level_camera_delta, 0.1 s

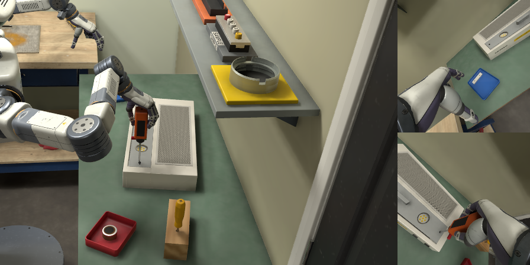R -98 933 1367, 3 99 -11, 98 -1 18, 36, tips 18 22 124, 21 73 126, 4 72 125, -13 70 122, -28 68 109. L -383 951 1932, 1 100 0, -100 1 -9, 96, tips 15 13 123, 24 -106 124, 6 -106 126, -10 -40 66, -21 -39 60. Base. Camera 1179, 6 57 82, 99 -10 0

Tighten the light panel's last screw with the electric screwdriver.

R500505500500500500484t497535487i500481495m501491497r501492498l500500500 L500500500t500499501i500499500m500500500r500500499l500500500
